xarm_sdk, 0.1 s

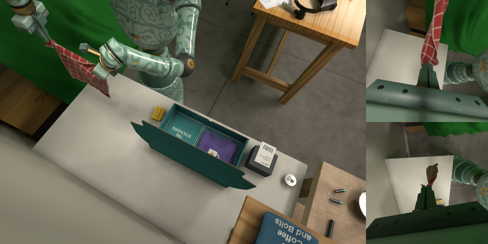R 488 -144 1238, 3 -2 -100, -99 -17 -3, 2. L 487 95 1180, -1 -58 -82, -100 0 1, 2. Base. Camera 792 599 1864, -36 -17 -92, -46 89 2
right.set_servo_cartesian([488.0, -143.8, 1238.4, -178.3, -1.2, -80.4])
right.set_gripper_position(16)
left.set_servo_cartesian([487.1, 94.9, 1179.7, 179.3, -35.1, -89.5])
left.set_gripper_position(13)
base.move(0.0, 0.0, 0.0)

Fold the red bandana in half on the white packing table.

right.set_servo_cartesian([492.6, -145.1, 1227.9, -179.2, -0.8, -85.8])
right.set_gripper_position(14)
left.set_servo_cartesian([494.0, 103.1, 1200.0, 179.7, -27.9, -89.7])
left.set_gripper_position(0)
